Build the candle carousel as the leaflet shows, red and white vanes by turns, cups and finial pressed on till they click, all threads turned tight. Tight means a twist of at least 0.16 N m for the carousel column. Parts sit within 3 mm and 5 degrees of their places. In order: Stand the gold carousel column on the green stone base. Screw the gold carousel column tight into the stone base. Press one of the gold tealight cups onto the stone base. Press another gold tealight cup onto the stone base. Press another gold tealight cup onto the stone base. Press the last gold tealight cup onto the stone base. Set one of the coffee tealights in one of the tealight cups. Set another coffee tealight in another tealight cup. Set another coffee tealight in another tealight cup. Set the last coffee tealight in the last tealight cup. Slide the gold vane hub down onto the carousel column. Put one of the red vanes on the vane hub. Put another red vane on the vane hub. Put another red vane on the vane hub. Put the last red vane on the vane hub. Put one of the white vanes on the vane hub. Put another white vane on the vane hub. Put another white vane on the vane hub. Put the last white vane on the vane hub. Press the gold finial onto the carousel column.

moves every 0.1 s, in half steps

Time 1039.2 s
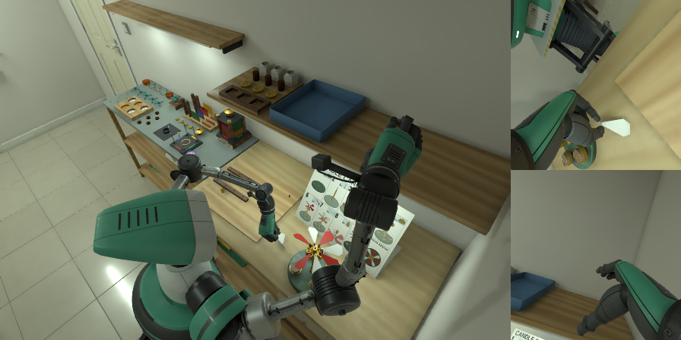C544 R557603371518563575558432544096t515488623i521606624m504606625r487607622l472604602e531673326 L499766424553585498560464572003t515466624i516441626m506456574r490460566l479461559e415705473

L497502497498562489500
L499502498498562489500e514508495
L500500497496562490500
L503500497496558490500
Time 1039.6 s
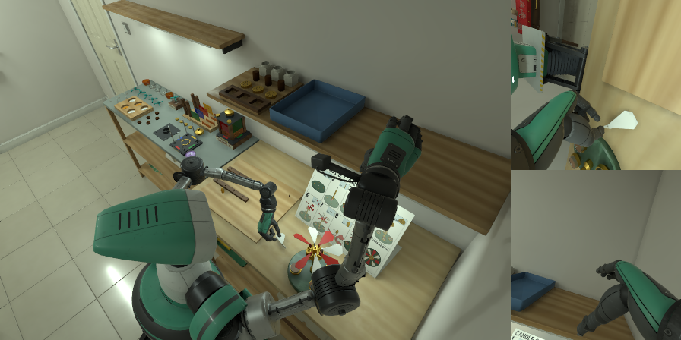C544 R556603371518563575558431544096t515488623i521606624m504606625r487607622l472604602e531673326 L499766423553580472582460540003t515466624i516441626m506456574r490460566l479461559e418708472

L503502497496548493500
L503504497496536495500
L506510498497520497500
L510516496
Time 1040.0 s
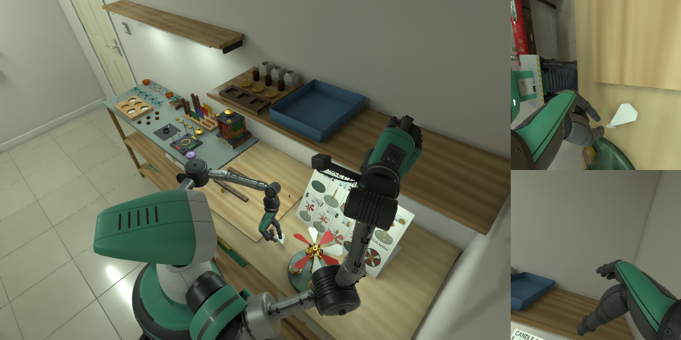C544 R556603371518563575558431544096t515488623i521606624m504606625r487607622l472604602e531673326 L500767422548577458588458522003t515466624i516441626m506456574r490460566l479461559e421710471

Le510498496
L502504499
hold
L500498500500500500500
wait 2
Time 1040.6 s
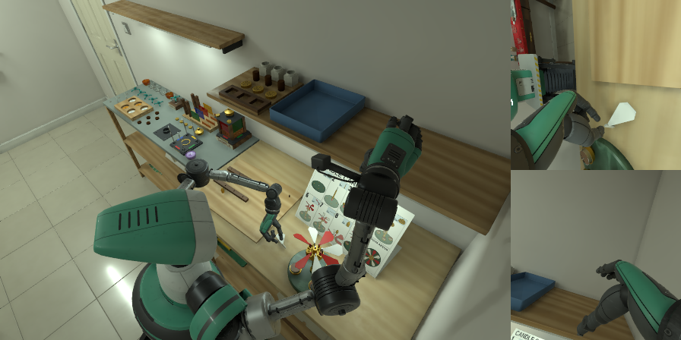C544 R557603371518563575558431544096t515488623i521606624m504606625r487607622l472604602e531673326 L501768421548578458588458522003t515466624i516441626m506456574r490460566l479461559e423710470

hold
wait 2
L506512498
L512524495500502503500
L513528494
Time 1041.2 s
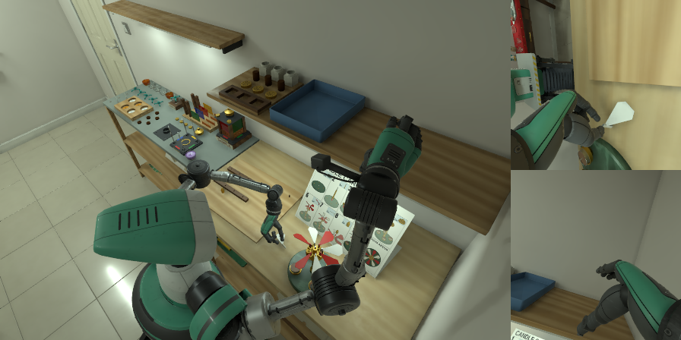C544 R556603371518563575558431544096t515488623i521606624m504606625r487607622l472604602e531673326 L502771421547578458588458521003t515466624i516441626m506456574r490460566l479461559e424711469

L512522495
L506512498501500502500
hold
hold
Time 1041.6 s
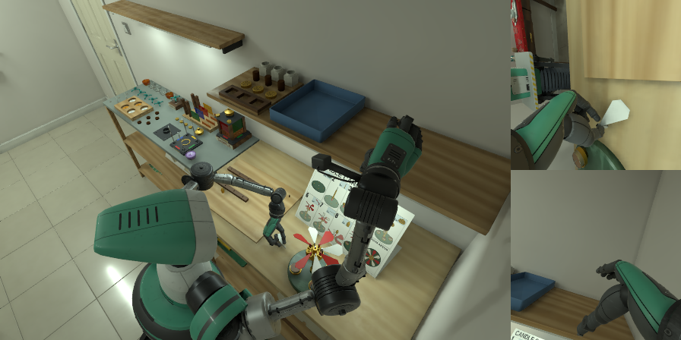C544 R556603371518563575558431544096t515488623i521606624m504606625r487607622l472604602e531673326 L504774420545579458589460521003t515466624i516441626m506456574r490460566l479461559e427713468

hold
Lt500498500i501504500
Lt500495500i501506500
Li501507500
Lt500495500i501506499
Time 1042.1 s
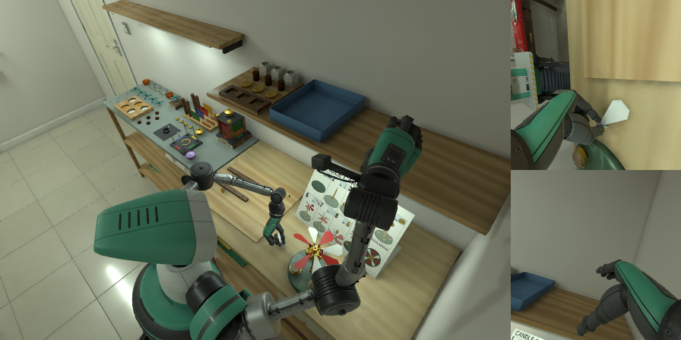C544 R557603371518563575558432544096t515488623i521606624m504606625r487607622l472604602e531673326 L504774420546579458589460521000t515463625i516445626m506456574r490460566l479461559e427713468

Lt500499500i500503499
Lt500494498i501507498m500500499r500500499l500500499
Lm500500497r500500497l500500497
Lt500493498i501508498
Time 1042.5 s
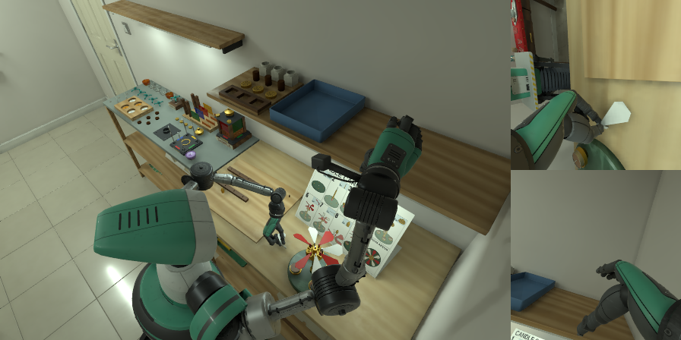C544 R557603371518563575558432544096t515488623i521606624m504606625r487607622l472604602e531673326 L503774420546579458589460521000t515462625i517447626m506456573r490460565l479460558e427713468

Lt501493498m500500497r500500497
Lm500500497r500500497l500500498
Lt501493498i501506498m500500497l500500498
L500496500
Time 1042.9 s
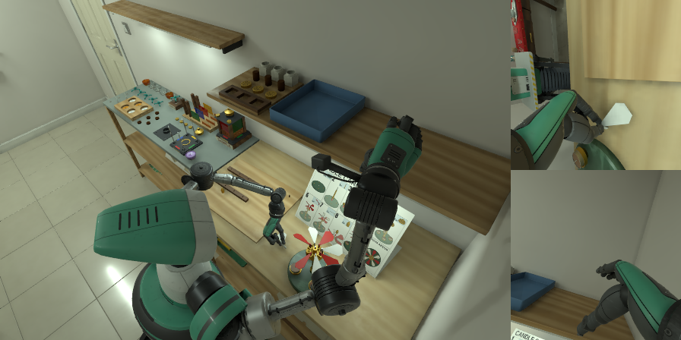C544 R556603371518563575558431544096t515488623i521606624m504606625r487607622l472604602e531673326 L503774420546579458589460521000t515463625i517448626m506456569r490460561l479460555e427713468

L500480500m500500498r500499498l500499498
L500462497500498500500
L501448492502486506500e501470502
L503438479505472512500e509462498
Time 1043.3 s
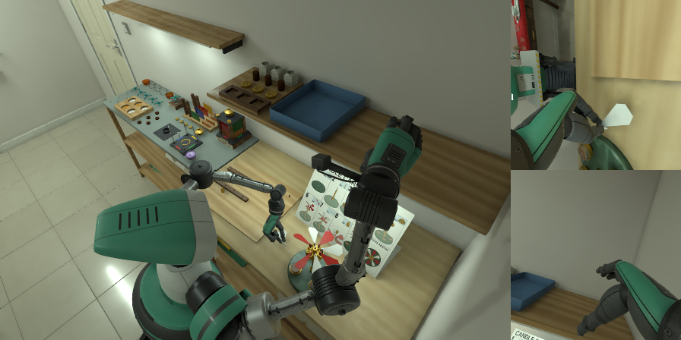C544 R556603371518563575558432544096t515488623i521606624m504606625r487607622l472604602e531673326 L504767420546580461589461525000t515463625i517449625m506456567r490459559l478459553e427709469

L506430455507456517500i500504499r499499500e520458490
L508426434509446522500e529456482
L508426424506440524500e535454477
L508430424503438527500e536456474
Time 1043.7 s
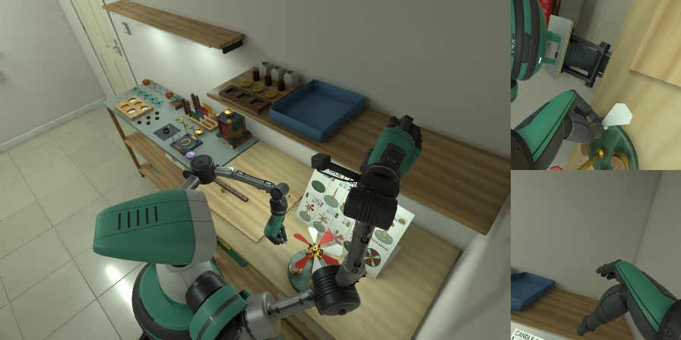C544 R556603371518563575558431544096t515488623i521606624m504606625r487607622l472604602e531673326 L505752409544588483579471554000t515463625i517448626m506456567r490458559l478459553e432700465

L510434427498438528500e536460471
L517434434494438527500e530458471
L526434445491438526500
L538434456488440526500
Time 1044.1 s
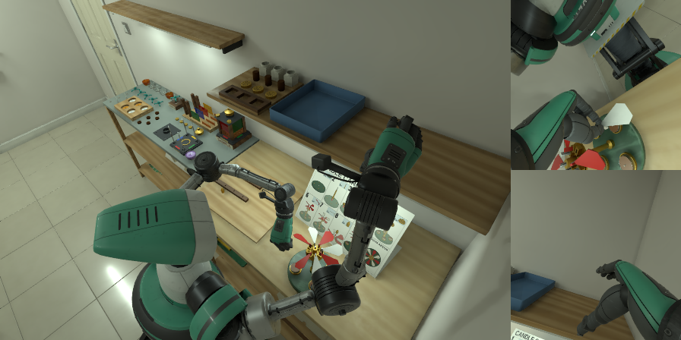C544 R556603371518563575558431544096t515488623i521606624m504606625r487607622l472604602e531673326 L508738395529596497551487585000t515463625i516448626m506456567r490458559l478459553e439691459

L559436464486442523500
L575442474484444522500e538480456
L576456484485454516500e537488457
L564476491489466509500e526496466
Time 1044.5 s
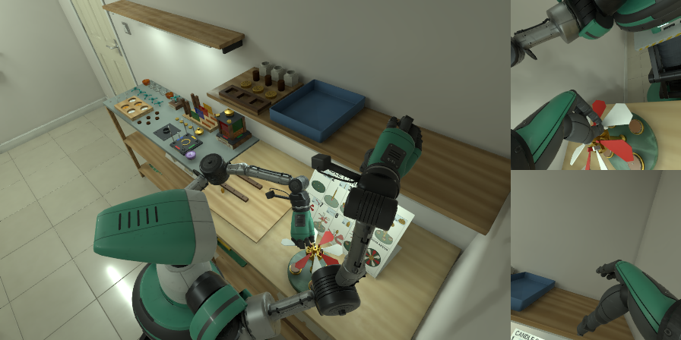C544 R557603371518564575558432544096t515488623i521606624m504606625r487607622l472604602e531673326 L522726389514599496515502599000t515463625i516448626m506456567r490458559l478459553e448687449

L537498497494480505500t502492497
L513514499
L501514502499498498500
L498506501
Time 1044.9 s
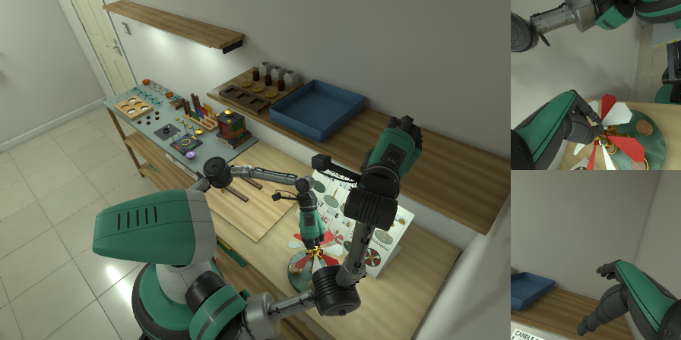C544 R557603371518563575558431544096t515488623i521606624m504606625r487607622l472604602e531673325 L527727388512599494506505600000t515462624i516448626m506456567r490458559l478459553e450688447

hold
hold
hold
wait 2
L497502503487490498500
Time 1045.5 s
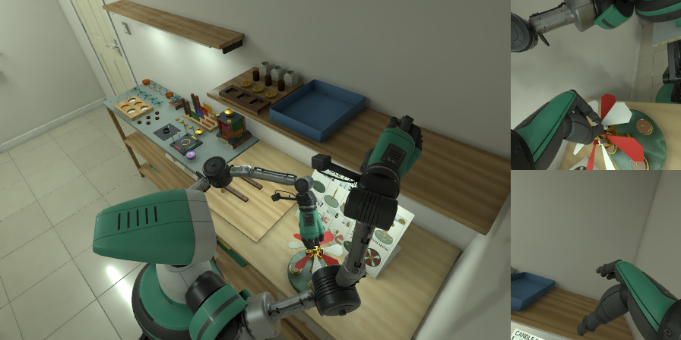C544 R557603371518563575558431544096t515488623i521606624m504606625r487607622l472604602e531673325 L527728388512599494506505600000t515462624i516448626m506456567r490458559l478459553e450689447

L497504503476482494500
L497506503480486496500
L498506501
L500506500
